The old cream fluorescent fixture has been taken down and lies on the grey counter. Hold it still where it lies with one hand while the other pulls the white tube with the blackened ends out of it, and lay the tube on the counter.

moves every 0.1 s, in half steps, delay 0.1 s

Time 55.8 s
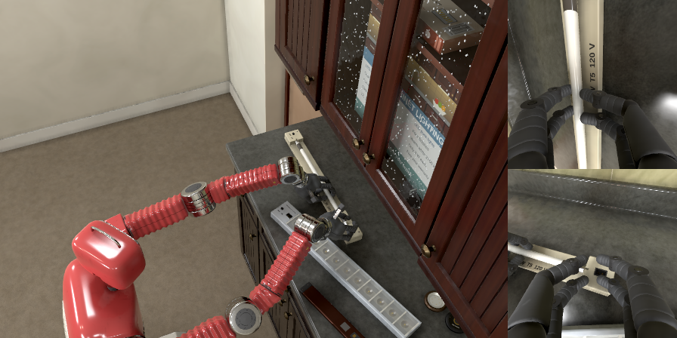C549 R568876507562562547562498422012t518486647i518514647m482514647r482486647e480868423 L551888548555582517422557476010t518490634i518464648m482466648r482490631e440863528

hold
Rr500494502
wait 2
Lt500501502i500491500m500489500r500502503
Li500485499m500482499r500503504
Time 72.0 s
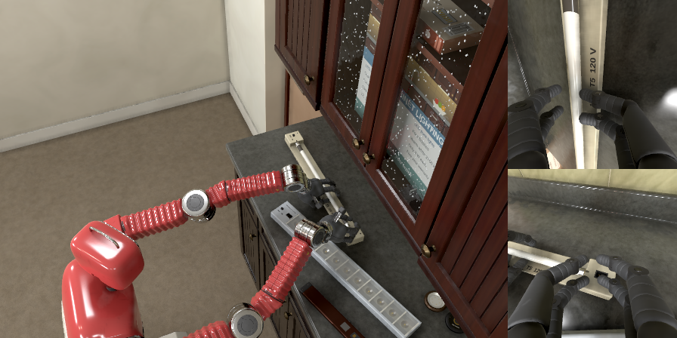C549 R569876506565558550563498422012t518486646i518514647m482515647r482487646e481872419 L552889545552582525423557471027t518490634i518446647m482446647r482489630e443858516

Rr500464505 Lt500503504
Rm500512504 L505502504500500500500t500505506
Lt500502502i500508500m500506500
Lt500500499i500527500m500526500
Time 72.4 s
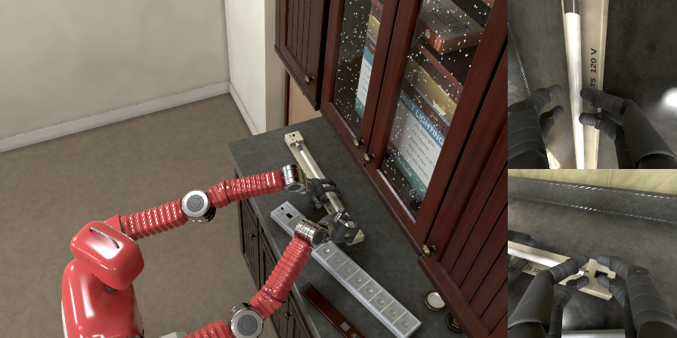C549 R569876506565558550562498422012t518486646i518514647m482515647r482487646e481872419 L552888545552582525423558472028t518491638i518447647m482447647r482489630e443858516

Rm500512504 Lt500502500i500521502m500522502
Lt500498496i500519502m500520502
Li500517502m500518502
Rm500512504 Lt500498498i500517501m500518501
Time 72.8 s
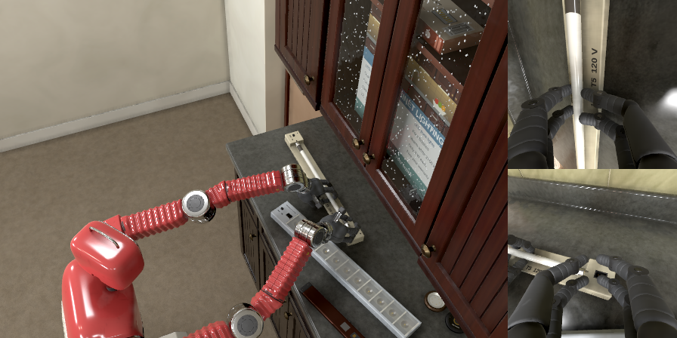C549 R570876506565558550562498422012t518486646i518514647m482515647r482486646e481872419 L552888545552581525424558472009t518491635i518465649m482465649r482489630e443858516

Lt500499501i500520500m500521499
Lt500500503i500519498
Lt500500504
Rm500512503 Lt500499504m500517497
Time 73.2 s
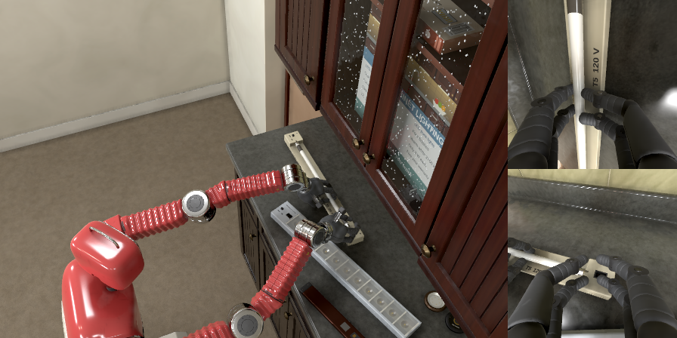C549 R569876506565558550562497422012t518486646i518514647m482514647r482486646e481872419 L552888545553581525424558472006t518492638i518470652m482469652r482489630e443858516

hold
hold
Rm500511503 Lt500497493
Lt500501497
Rr500466505 Lt500487482
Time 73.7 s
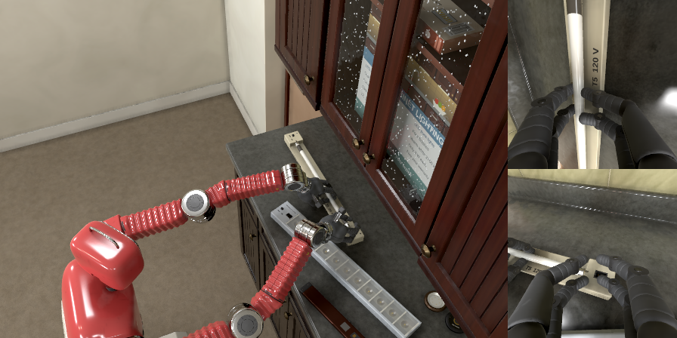C549 R569876506565558550563498422012t518486646i518514647m482515647r482486646e481872419 L552888545553581525424558472006t518491637i518469652m482469652r482489630e443858516

Lt500481476
Lt500476469
Rr500466506 Lt500474468r500502501
L503504501t500475470i500518497m500518497r500504503
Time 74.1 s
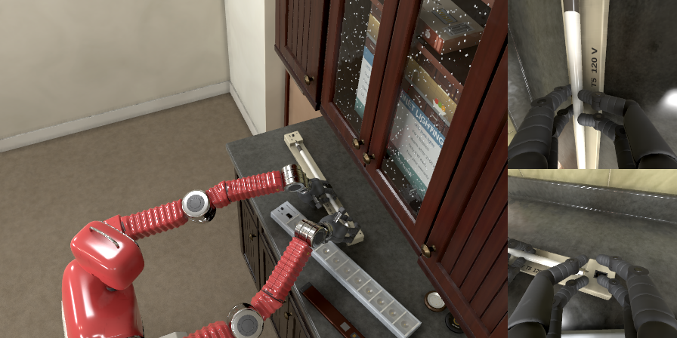C549 R570876506565558550563498422012t518486646i518514647m482515647r482486646e481872419 L552889545552582525423558472003t518487630i518468652m482468652r482487628e443858516

Lt500476471i500520496r500507504
hold
Rm500510503
Rr500467506 Lt500483478i500529495m500527496r500497499
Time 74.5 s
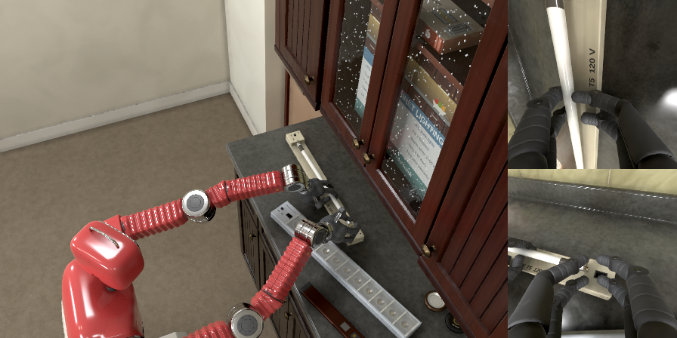C549 R570876506565558550562498422012t518486646i518514647m482515647r482486646e481872419 L552889545552581525423558473000t518471612i518471651m482472652r482493631e443858516

Lt500493489i500519497m500514498r500494498
Li500517498r500490496
Li500518498r500488494
Rm500509503 Lt500498494i500506498m500514497r500486492
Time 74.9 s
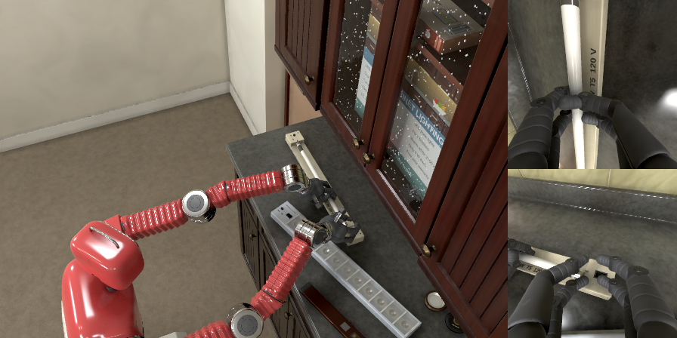C549 R570876506565558550562498422012t518486646i518514647m482515647r482486646e481872419 L552889545552582525423558472000t518470611i518470651m482472652r482491632e443858516

Lt500503500i500488496r500485490
Lr500486488
Li500488495r500487487
Li500500497r500489487
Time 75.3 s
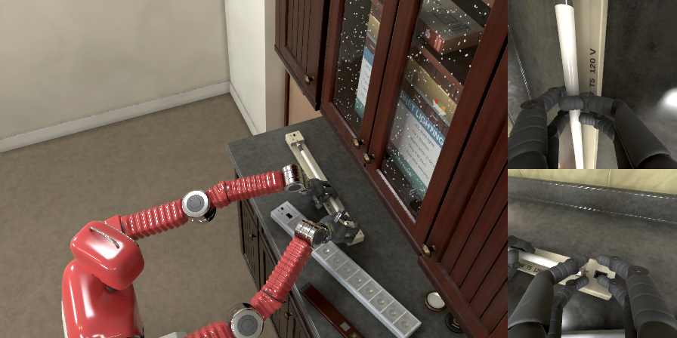C549 R570876506565558550562498422012t518486646i518514647m482515647r482486646e481872419 L552889545552582525423558472000t518472611i518461647m482469652r482488630e443858516

Li500506499r500491488
Rr500468506
Rm500508503
hold
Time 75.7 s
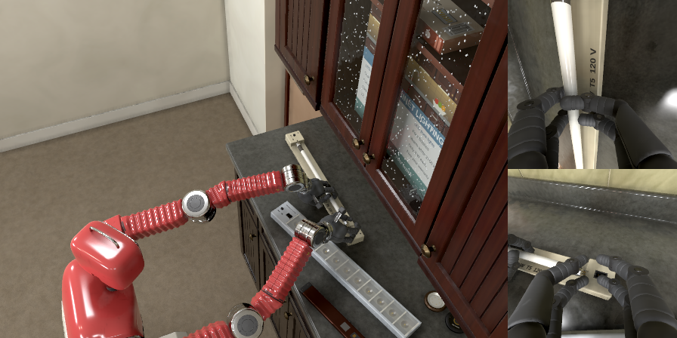C549 R570876506565558550562498422012t518486646i518514647m482515647r482486646e481872419 L552889545552582525423558472000t518473611i518466646m482470652r482488628e443858516

hold
L504500502
L504494502503500501500
L502490503504500499500
L502484503504500499500
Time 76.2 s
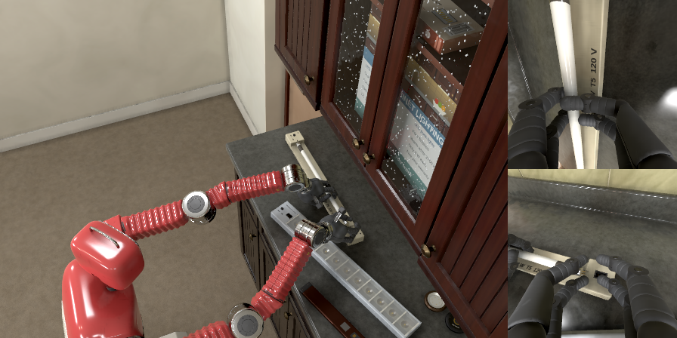C549 R570876506565558550562498422012t518486646i518514647m482515647r482486646e481872419 L552888545552581526424558472000t518472610i518467646m482471652r482488628e443858515

L504486502504500499500t500501502i500502500r500502503
Rm500507502 L504488502506500501500t500502500r500502504
Rr500469506 Lt500503498r500503506
L504500502t500501500r500500504
